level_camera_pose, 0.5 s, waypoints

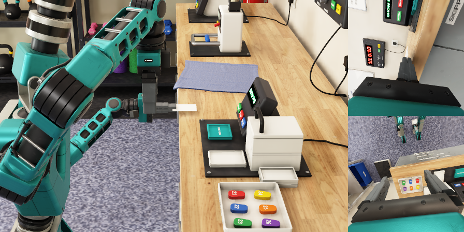R -54 467 1061, 0 100 0, 0 0 100, 94. L -6 765 1652, 100 0 -1, 0 100 0, 0. Camera 783, 0 43 90, 100 0 0
R486617515500600500500500600094 L499691663600500499500600500000

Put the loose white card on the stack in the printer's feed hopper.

L514675632593533484468594506001
